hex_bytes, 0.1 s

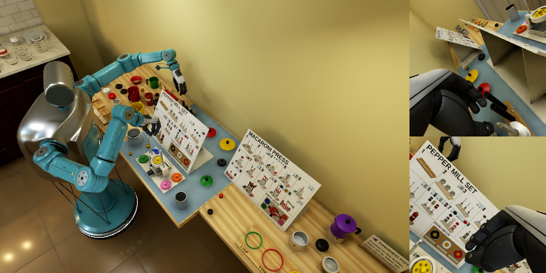R -248 881 809, 0 100 -1, 77 0 64, 0, tips 15 38 125, 24 53 126, 6 53 125. L -155 988 1250, -1 100 -1, -64 0 76, 25, tips 15 -27 125, 24 -66 125, 6 -66 125. Base. Camera 1199, 0 75 67, 100 0 0

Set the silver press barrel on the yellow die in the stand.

8358088B28058037E6FFF8008008008017EA7FC800800800800800800800800800BEB800800800800800800800800800800800800
